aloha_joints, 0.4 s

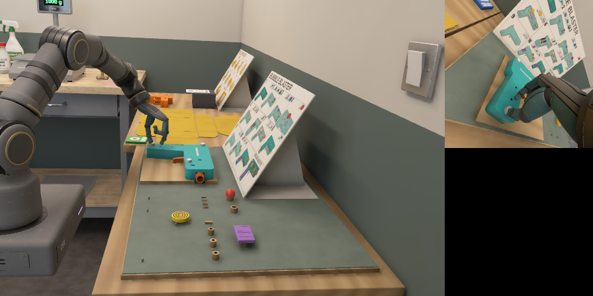R joints -62 41 10 74 -46 79 99, 341 405 70, -3 -17 -99, 95 -31 2, 11, tips 11 22 104, 13 55 106, 6 36 60. Torso joints 476. Base. Camera 402 -820 442, 11 95 -30, 99 -10 5
[-1.077, 0.718, 0.166, 1.287, -0.800, 1.372, 1.731, 0.14, 0.011, 0.022, 0.104, 0.013, 0.055, 0.106, 0.006, 0.036, 0.060, 0.476, 0.000, 0.000, 0.000]

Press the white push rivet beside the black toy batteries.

[-1.076, 0.722, 0.165, 1.281, -0.797, 1.369, 1.729, 0.12, 0.013, 0.023, 0.104, 0.013, 0.056, 0.105, 0.006, 0.036, 0.062, 0.474, 0.000, 0.000, 0.000]
